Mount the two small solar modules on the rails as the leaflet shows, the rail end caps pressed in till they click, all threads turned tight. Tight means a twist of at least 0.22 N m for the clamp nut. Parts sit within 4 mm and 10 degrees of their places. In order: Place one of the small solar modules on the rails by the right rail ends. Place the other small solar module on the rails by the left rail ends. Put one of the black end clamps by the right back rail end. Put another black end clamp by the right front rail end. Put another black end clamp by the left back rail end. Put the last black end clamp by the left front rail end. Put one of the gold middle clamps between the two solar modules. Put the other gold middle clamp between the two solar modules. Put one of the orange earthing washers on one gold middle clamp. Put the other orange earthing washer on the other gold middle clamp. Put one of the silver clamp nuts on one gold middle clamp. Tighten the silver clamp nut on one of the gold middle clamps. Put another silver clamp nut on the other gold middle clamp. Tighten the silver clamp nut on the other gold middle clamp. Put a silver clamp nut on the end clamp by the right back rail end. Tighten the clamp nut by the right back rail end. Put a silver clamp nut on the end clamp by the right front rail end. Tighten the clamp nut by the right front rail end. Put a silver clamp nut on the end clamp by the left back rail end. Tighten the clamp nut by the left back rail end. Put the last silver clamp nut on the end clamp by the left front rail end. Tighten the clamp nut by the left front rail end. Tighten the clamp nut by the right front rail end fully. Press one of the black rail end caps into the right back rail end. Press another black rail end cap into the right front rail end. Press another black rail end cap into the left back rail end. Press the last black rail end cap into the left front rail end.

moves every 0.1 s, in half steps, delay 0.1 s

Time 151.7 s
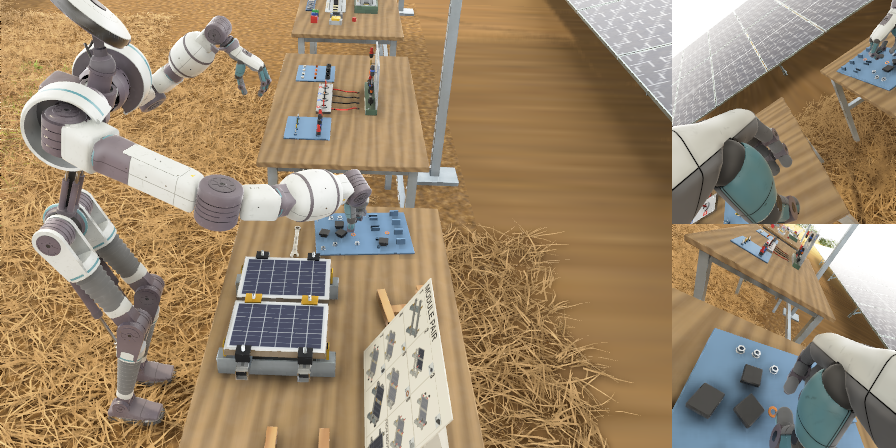C535 R526803679500600500528500596010t524537633i526579635m508554593e434724588 L429740815500600500400500503040t521472653i533411655m509412655e320757842

R500544500
R500538500
R502522500
hold
hold
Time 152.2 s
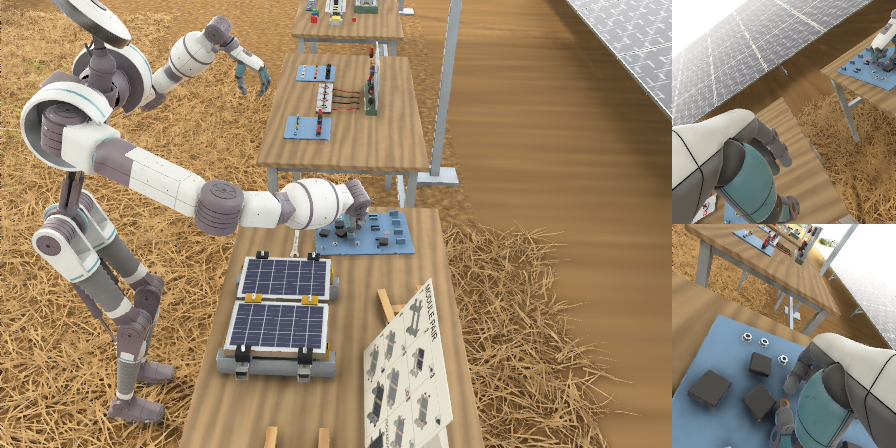C535 R526812679500600500528500596010t524537633i526579635m508554593e434728590 L430740815500600500400500503040t521472653i533411655m509412655e320757842

Rt500502500i500499501
Rt500505500i500495501
Ri500495500
Ri501495500
Rt500503500i501495500
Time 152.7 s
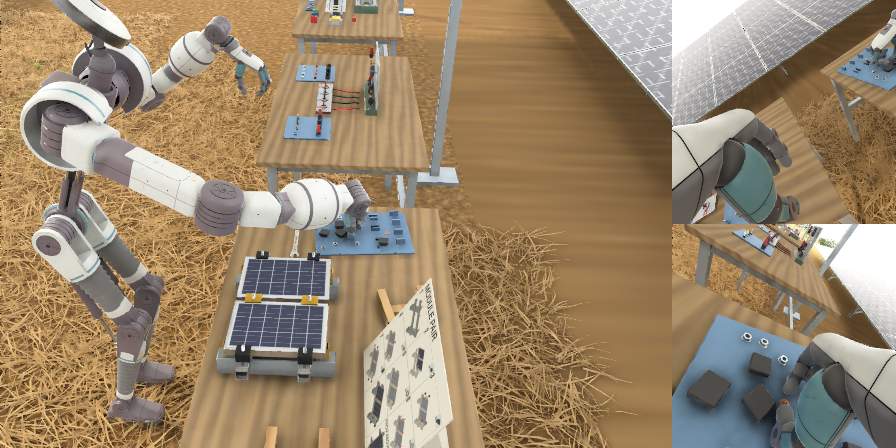C535 R526812679500600500528500596004t524541633i526576636m508554593e434728590 L429740815500600500400500503040t521472653i533411655m509412655e320757842

Ri501495500
Rt500503500i500495500
Rt500500499i500499499
Rt500502498i500497498m500500497
Rm500499496
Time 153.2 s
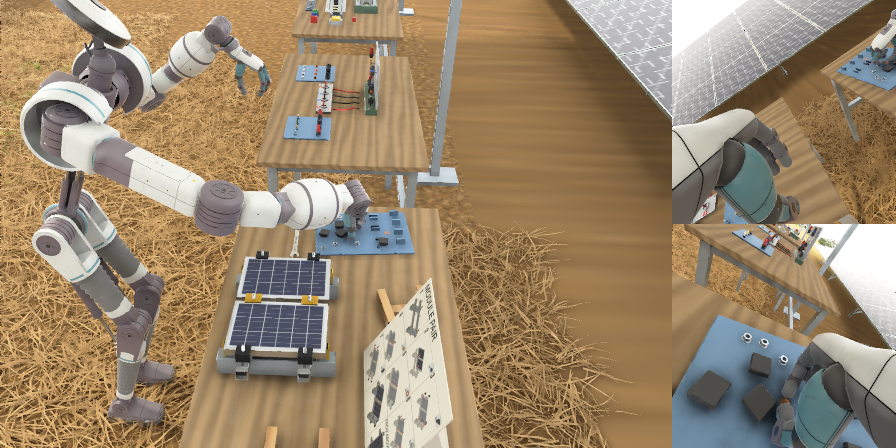C535 R526812679500600500528500596001t524542634i527572635m508554593e434728590 L429740815500600500400500503040t521472653i533411655m509412655e320757842

Rt500504498i500496499m500500496
Rm500500496
Rm500500496
Rm500500496
Rm500500496
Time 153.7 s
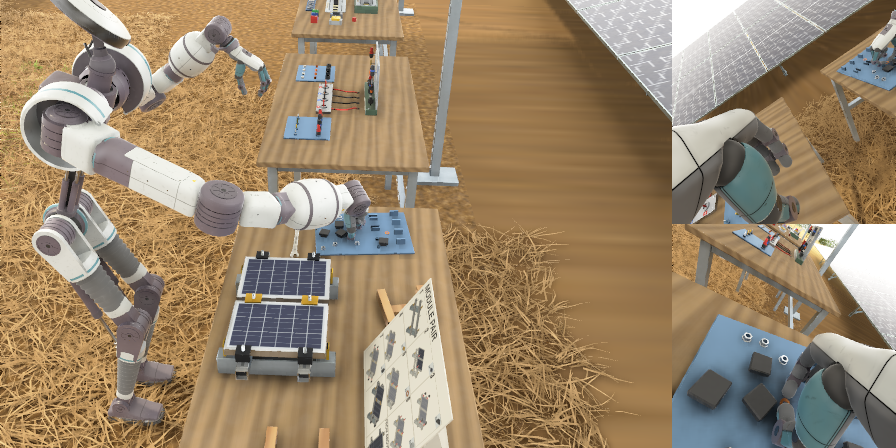C535 R526812679500600500528500596001t524542633i527572635m509554586e434728590 L429740815500600500400500503040t521472653i533411655m509412655e320757842

Rt501505498i501495498
R500496498t501509496i501492496m500501498e502490498
R500488498t501513494i502488494m500501498
R500474500t501511495i502490495m500501497
R498466498t500507497i501493497m500501497
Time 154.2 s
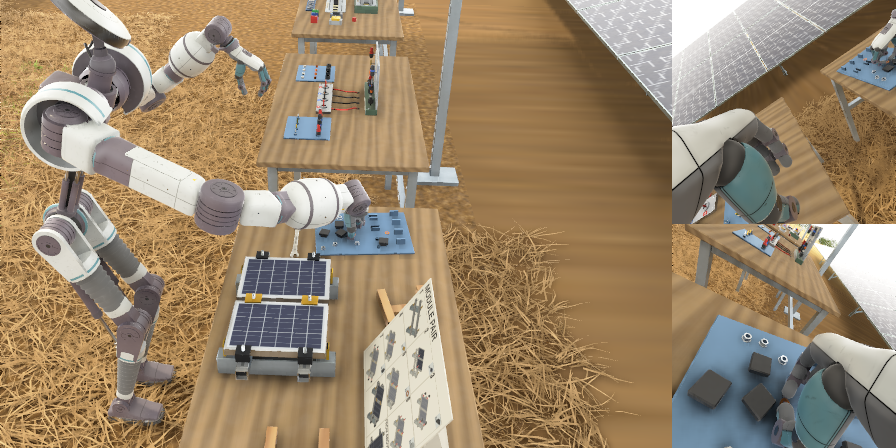C535 R526811679500600500528500596001t524542633i527572635m509555582e434727590 L430740815500600500400500503040t521472653i533411655m509412655e320757842

R495456483500502500500t500506497i501494497
R490450466500504500500
R484448442500508500500e480460433
R477448425500512500500e470456419
R475446412500516500500e459460411
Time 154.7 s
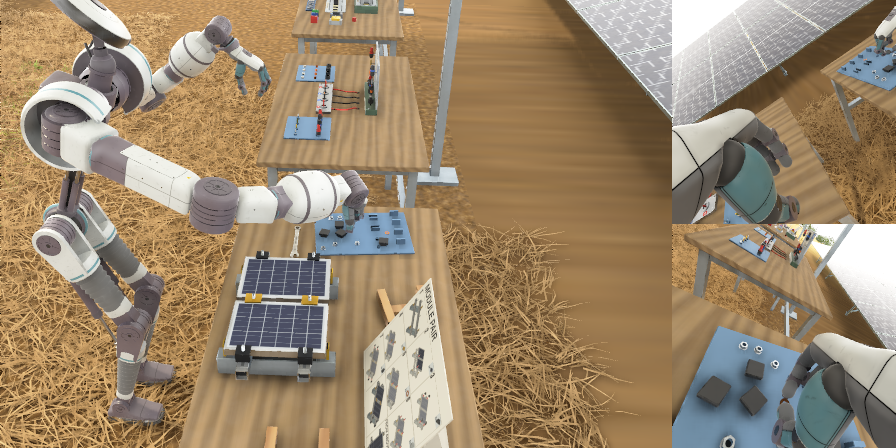C535 R524799673500600500531500595002t524542633i527572636m509556579e431720581 L430740815500600500400500503040t521472653i533411655m509412655e320757842

R474444408502516500500t501507496i502492496e452462414
R472448408502514502500t501509496i502491496e450464418
R474446408500514502500t501510495i502490495e449464424
R472450408500514502500t501511495i502489494e446468427
R474444406500516500500t501512494i502488493e443466431
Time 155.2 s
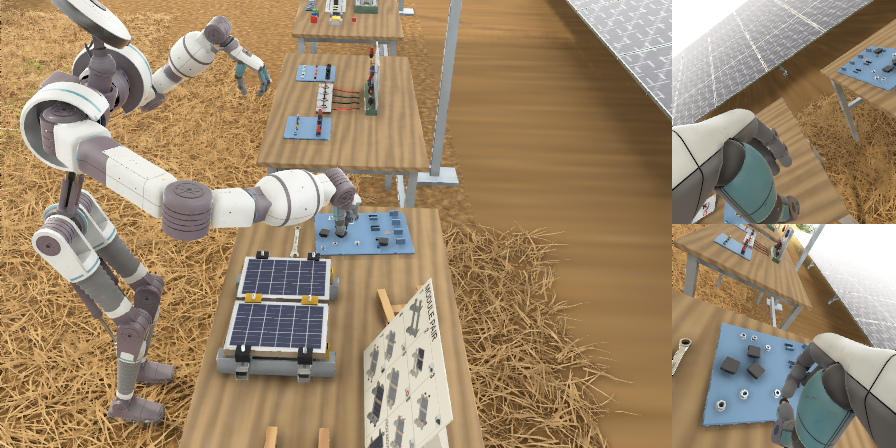C535 R517786649500600500544500590001t525542633i527572636m509556579e419710558 L429740815500600500400500503040t521472653i533411655m509412655e320758842

R472450406500516502500e442470437
R472456406500514502500t501513494i502487493e442476441
R473466404500514502500e439482442
R471480399500514502500t500510496i501490495m500500499e433488443
R472490397500516500500t501508496i501491495e432490447
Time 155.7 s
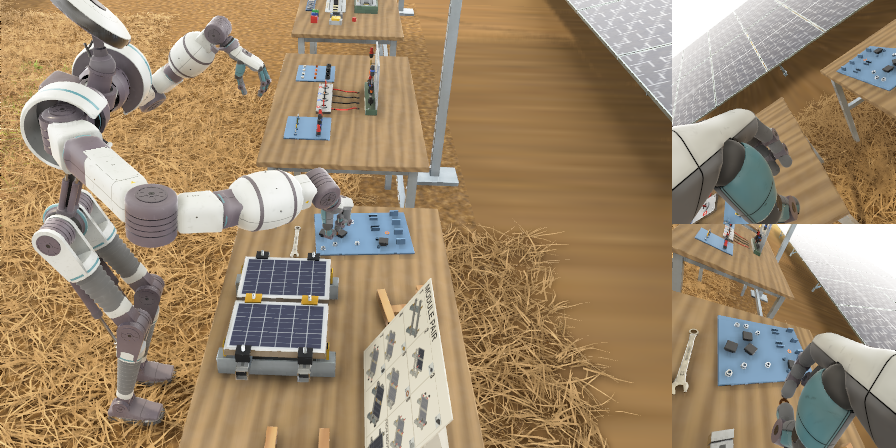C535 R509773622500600500557500582001t525542634i528572636m509556579e400702538 L429740815500600500400500503040t521472653i533411655m509412655e321758842

R472496395500516500500t500507497i501493497e432492451
R468502395500514502500e433498455
R468500395500514502500e432498459
R470500395500516500500e435496464
R470502395500516500500e435496466
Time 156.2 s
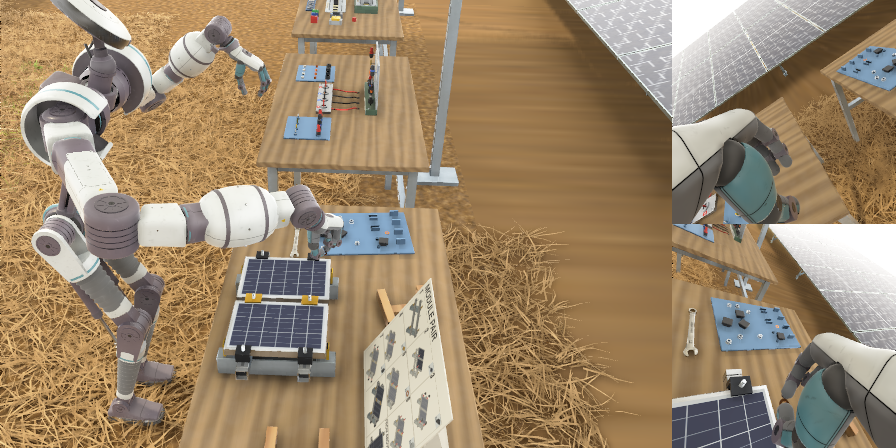C535 R502772597500600500567500575001t524542634i527572636m509556578e385701529 L429740815500600500400500503040t521472653i533411655m509412655e321757842

R470508397500514502500e440500471
R471510401500514502500e442500473
R478520419500512500500e455502482
R482534440500510500500
R494530466498506500500i501493496
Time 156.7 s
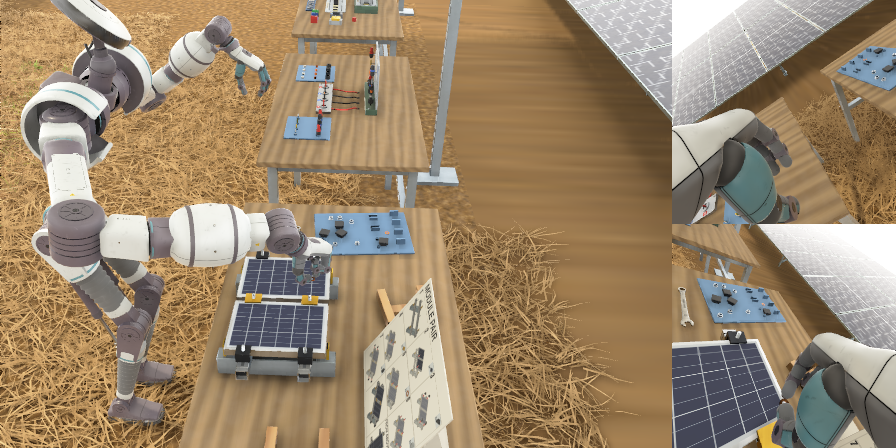C535 R494775571500600500576500565001t524542634i527572636m509556578e370701521 L429740815500600500400500503040t521472653i533411655m509412655e321758842

R497530485498504502500t501506497
Rt501507497
R500504502500500500500t501506497
hold
hold
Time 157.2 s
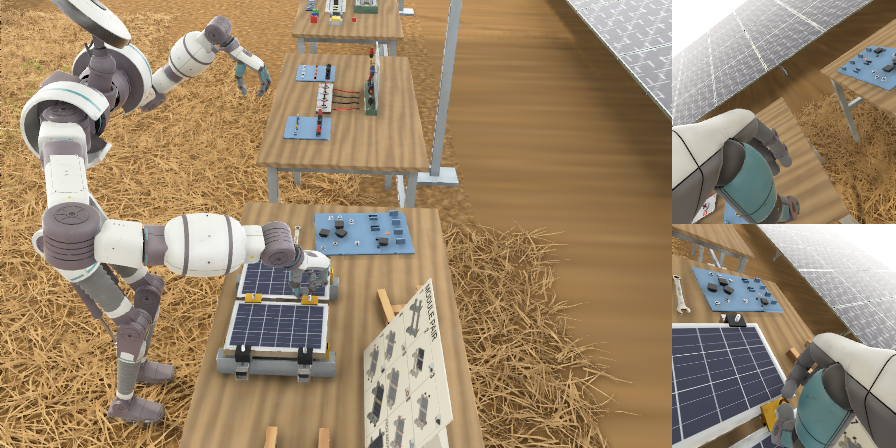C535 R493779567500600500578500563002t525542634i527572636m509556578e368703521 L430740815500600500400500503040t521472653i533411655m509412655e320757842

R500502498
hold
R502504498
R502506498
R501508496
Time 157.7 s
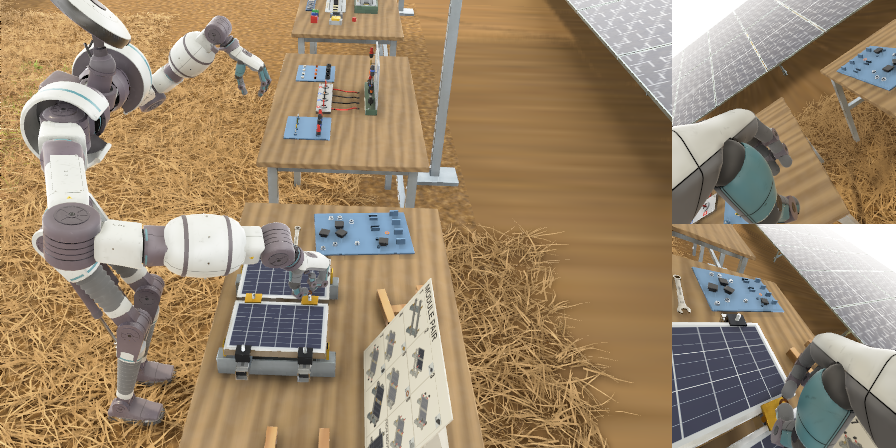C535 R493780567500600500578500563002t525542634i527572636m509556578e368703521 L429740815500600500400500503040t521472653i533411655m509412655e320757842

R500510498
R500510498
R500512500
R500508500
R500508500t500507497
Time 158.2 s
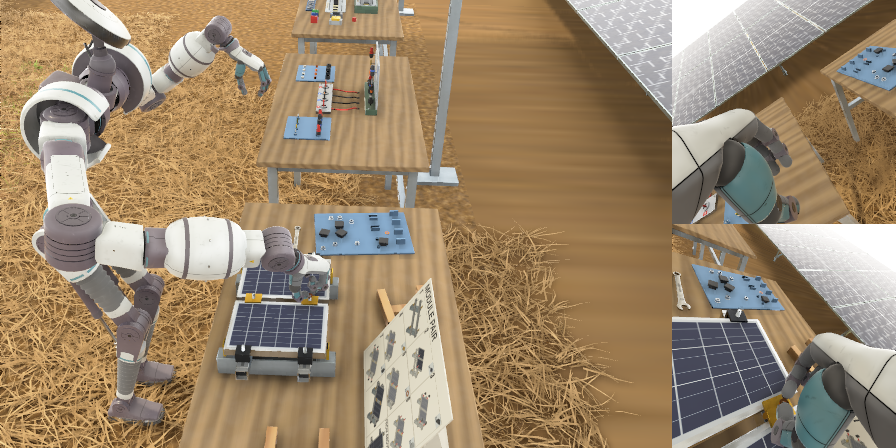C535 R493783566500600500578500563002t525542634i527572636m509556578e368704521 L429740815500600500400500503040t521472653i533411655m509412655e320757842

hold
hold
hold
Rt500505498i501495498
Rt500502499i500498499
Rt500499500i500501500
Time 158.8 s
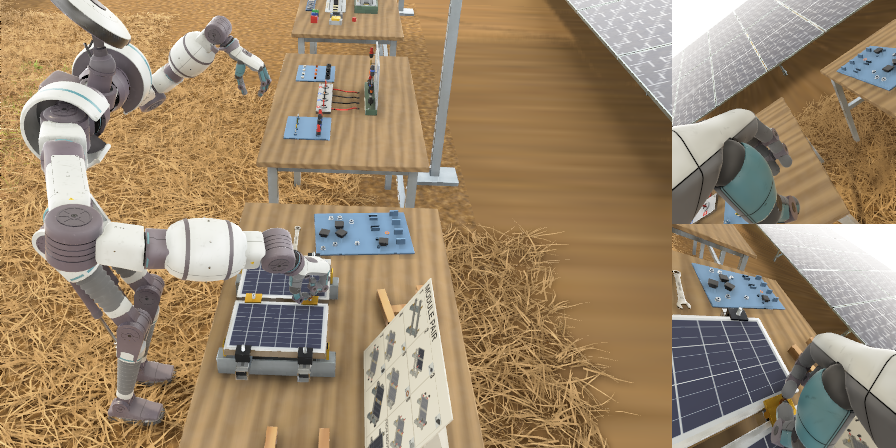C535 R493783566500600500578500563002t525542634i527572636m509556578e368704521 L429740815500600500400500503040t521472653i533411655m509412655e320757842

hold
Rt500498500i500502500
Rt500497500i500504500m500499505
Rt500495500i499506500m500499507
Rt500497499m500500507
